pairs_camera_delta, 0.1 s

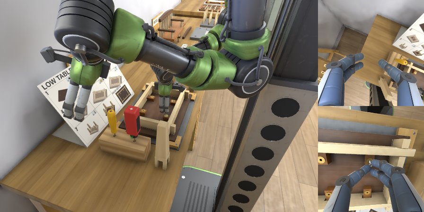R 27 17 917, 1 86 51, -16 50 -85, 0, tips 0 -9 146, 12 9 148, -12 4 146. L -184 4 472, -36 75 56, 1 -59 80, 33, tips 0 26 145, 12 -25 146, -12 -25 146. Base. Camera 1413, 0 -79 -61

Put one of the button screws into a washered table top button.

R: position x=+0 y=+2 z=+1 rotation rx=+0.0 ry=+0.0 rz=+0.1 thumb thumb_x=+0 thumb_y=+3 thumb_z=-1 index index_x=+0 index_y=-6 index_z=-2 middle middle_x=+0 middle_y=+0 middle_z=+0 | L: position x=+0 y=+0 z=+0 grip=-1 thumb thumb_x=+0 thumb_y=-1 thumb_z=+0 index index_x=+0 index_y=+1 index_z=+0 middle middle_x=+0 middle_y=+1 middle_z=+0 | base forward=+0 left=+0 turn_left=+0.0
